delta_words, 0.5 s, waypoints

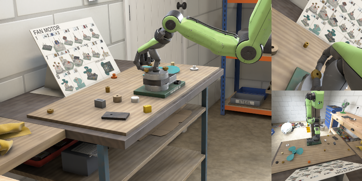R 30 391 1542, -1 100 0, -83 0 56, 7, tips 16 32 107, 20 63 109, 6 44 70, -10 42 62. Base. Camera 491, -1 29 96, 100 4 0

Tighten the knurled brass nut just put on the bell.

R down 2 away 1 tipaway 0 open 6t502495499i499504499m500500499r500500500 B500500500
